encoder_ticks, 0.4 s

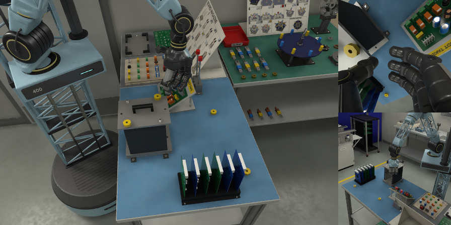R joints -44 28 12 115 -17 44 -44, 419 439 227, 4 -13 -99, -37 92 -14, 20, tips 0 -47 176, 30 -2 169, 0 -4 169, -30 -2 169. Torso joints 629. Base. Camera 1076 29 928, -58 33 -75, 53 85 -4
1546,2369,2183,3352,1850,2545,1549,20,0,-47,176,30,-2,169,0,-4,169,-30,-2,169,629,0,0,2048

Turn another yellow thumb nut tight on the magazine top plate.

1583,2332,2182,3415,1847,2509,1519,38,0,-66,176,30,-2,169,0,-4,168,-30,-2,169,629,0,0,2048
